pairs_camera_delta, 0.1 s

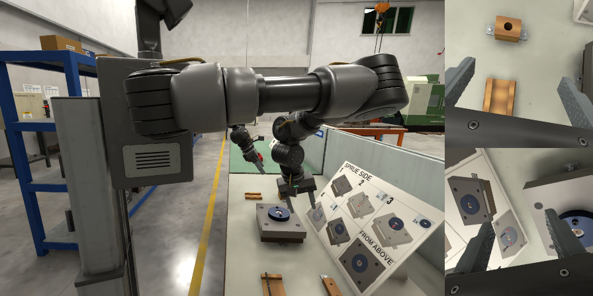R 270 200 682, 35 87 36, -93 27 25, 60. L 205 106 1040, 57 81 11, -13 22 -97, 98. Base. Camera 515, 0 -97 -23

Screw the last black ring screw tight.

R: position x=+14 y=-7 z=-25 rotation rx=+0.6 ry=-8.5 rz=-9.6 | L: position x=+0 y=+0 z=+0 | base forward=+0 left=+0 turn_left=+0.0
